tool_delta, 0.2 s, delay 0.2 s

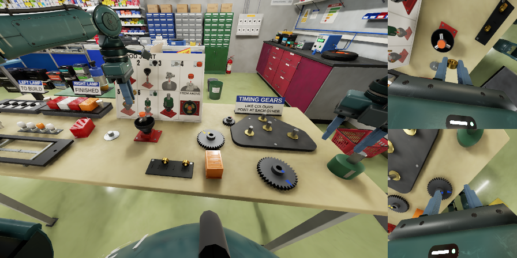R 395 242 246, 1 100 1, 70 0 -72, 55. L -225 205 420, 0 100 -1, 16 -1 -99, 24. Base. Camera 421, 0 63 77, 100 0 0

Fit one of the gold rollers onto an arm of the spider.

R500500499 L483434575501498573494 B500500500
